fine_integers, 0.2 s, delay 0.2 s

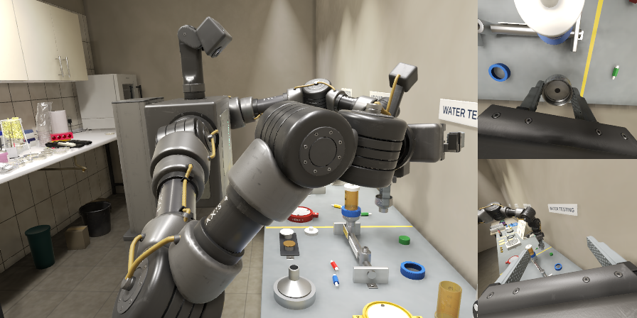R 474 -422 439, 61 78 -12, 79 -61 7, 110. L 628 68 147, 1 0 -100, 21 98 0, 52. Base. Camera 234 -935 541, -7 97 -23, 100 6 -6
47388,-42242,43877,-17829,-9543,-16317,11000,62817,6794,14695,3381,31149,57,5211,0,0,0

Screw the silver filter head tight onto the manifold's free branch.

47332,-42262,43866,-17830,-9548,-16322,11000,57869,-2968,15511,4014,31143,74,4199,24,0,-2
